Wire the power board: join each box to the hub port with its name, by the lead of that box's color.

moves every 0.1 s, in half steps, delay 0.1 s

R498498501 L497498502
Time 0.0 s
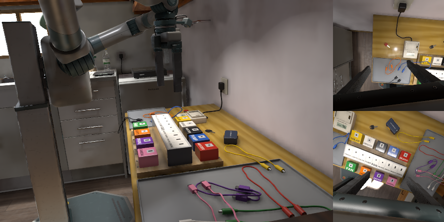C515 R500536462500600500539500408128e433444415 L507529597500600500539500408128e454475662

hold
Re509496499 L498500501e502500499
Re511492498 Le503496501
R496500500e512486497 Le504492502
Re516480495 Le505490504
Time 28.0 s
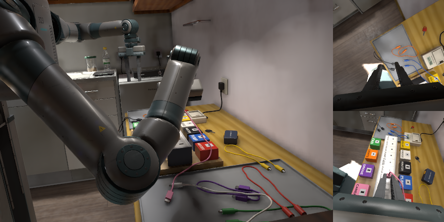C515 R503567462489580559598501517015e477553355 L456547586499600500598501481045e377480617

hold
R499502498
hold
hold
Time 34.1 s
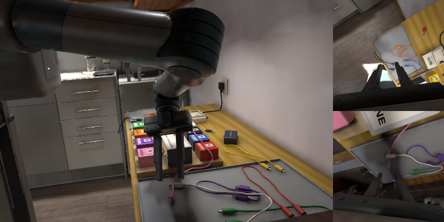C515 R497583395498573431596482478046e509500363 L456547586499600500598501481045e377480617

hold
hold
hold
hold
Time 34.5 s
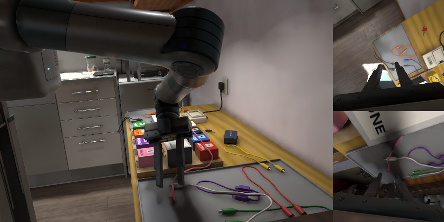C515 R497586395499570429596480478046e510499368 L456547586500600500598500481045e377480617

R503516501504496500477e502494508
R506530499506494499500e505488516
R506540499504494500500e505494516
R503536498
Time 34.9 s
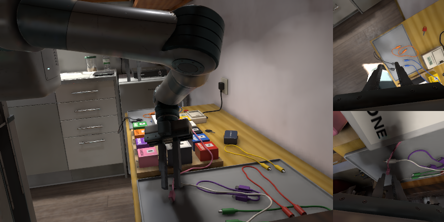C515 R497589395500572430596480480023e510499369 L456547586499600500598501481045e377480617

R501526497
R499512498502498499500
hold
hold
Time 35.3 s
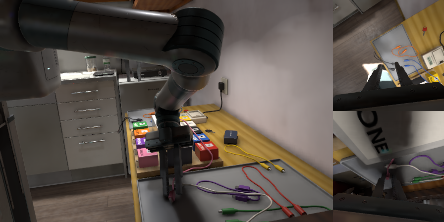C515 R498593395501572431596480481023e511499370 L456547586499600500598501481045e377480617

hold
R499500498500500500478
hold
hold
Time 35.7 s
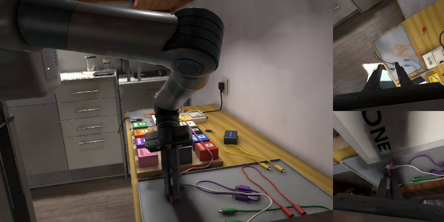C515 R498593395501572431596480481011e510499370 L456547586499600500598501481045e377480617

hold
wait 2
R498472497503498505500
R499440498505492513500
R499402498510484529500
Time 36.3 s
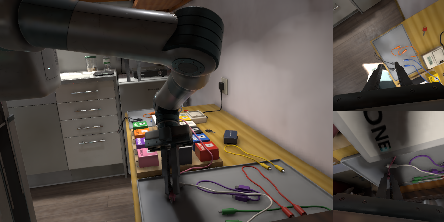C515 R498591395501573431597482482011e511499370 L456547586499600500598501481045e377480617

R499382498516474542500e496406451
R498376504519468551500e496384458 Le504500500
R493382511521464555500e493388465
R489400525523464554500e492414479
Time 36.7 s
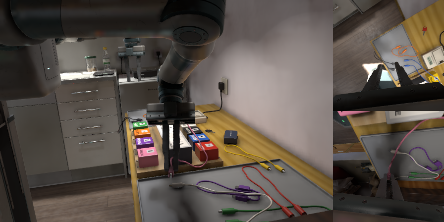C515 R498573395493578437600505495011e510485363 L456547586499600500598501481045e377480617

R485420537525464553500e494444485
R481442551527462554500
R479458559529460553500
R477470567531460551500
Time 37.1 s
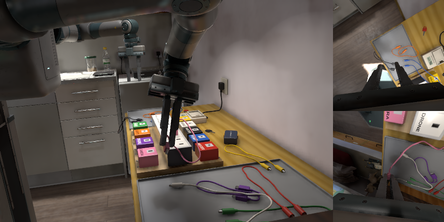C515 R496560402481582446593533518011e509473360 L456547586499600500598501481045e377480617

R475476571531460549500
R476478573533460548500
R476478573537460546500
R475478571538460545500
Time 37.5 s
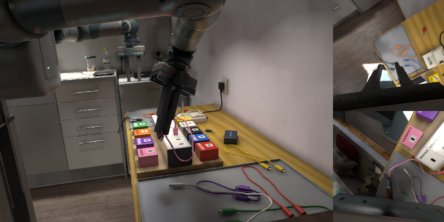C515 R492556413470584454574551545011e510475362 L456547586499600500598501481045e377480617

R475478571540460544500
R475478571541460541500e508528525
R476478573541460541500e508528528
R474478574542460540500e506532526
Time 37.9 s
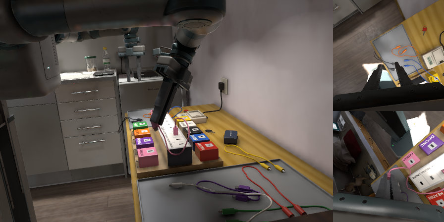C515 R488553425458584464548553570011e511479365 L456547586499600500598501481045e377480617

R475480571544462539500e506536529
R476488568548462537500
R478502560549462536500
R482528548551462535500
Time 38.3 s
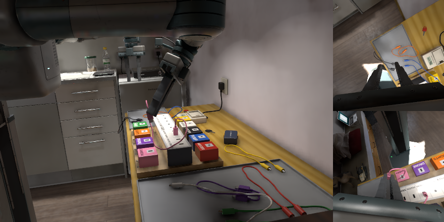C515 R485550437447581474519541589011e512484370 L456547586500600500598500481045e377480617

R487556536552464532500
R490590522552464532500
R494612510551466528500e478608490
R496612500541474522500e478592490
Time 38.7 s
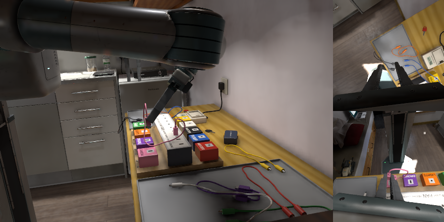C515 R483560443436576484494515599011e511498370 L456547586500600500598500481045e377480617

R496594498529484513500
R498562497515492505500
hold
R499510498
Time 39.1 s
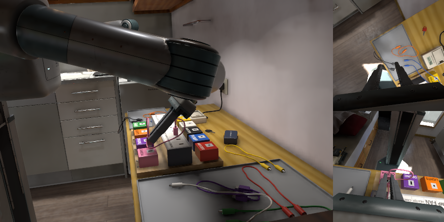C515 R482574443431572490484499599011e508511369 L456547586500600500598500481045e377480617

hold
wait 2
R499506498
R499512498503500501500
R499516498
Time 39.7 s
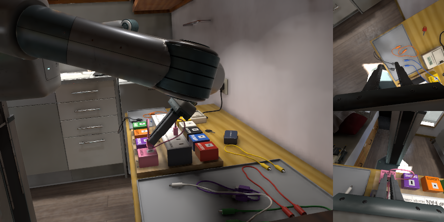C515 R482575443432572490484499599011e507512369 L456547586499600500598501481045e377480617

R499516498
R499516498
R497516499
hold
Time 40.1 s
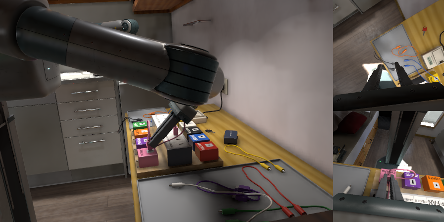C515 R483578443431572490484498599011e507513369 L456547586499600500598501481045e377480617

hold
hold
hold
hold
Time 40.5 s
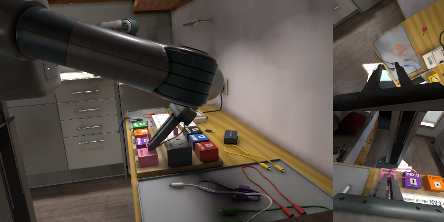C515 R483579443431572490484498599011e507514369 L456547586499600500598501481045e377480617

R497508499
R497512499
hold
R497510499
R497510499501502497500
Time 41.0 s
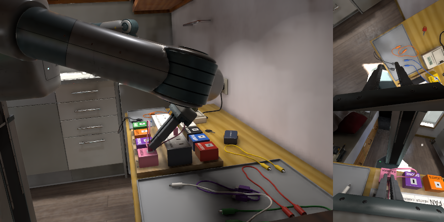C515 R483579443431572490484498599011e507514370 L456547586500600500598500481045e377480617

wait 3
R497504499
R497498499
hold
R497496499
hold
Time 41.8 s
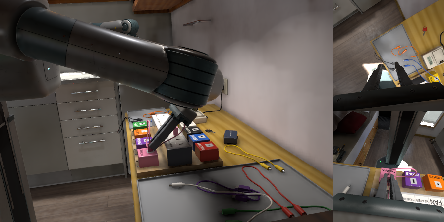C515 R483579443431572490484498599011e506514369 L456547586499600500598501481045e377480617

hold
R497496499500500500513
hold
hold
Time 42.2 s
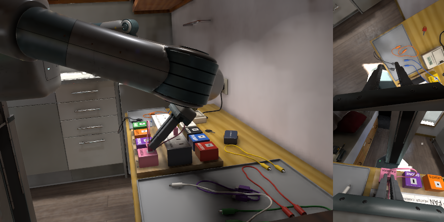C515 R482579443432573490484498599011e506514369 L456547586499600500598501481045e377480617

hold
hold
hold
R516478500
R534456503
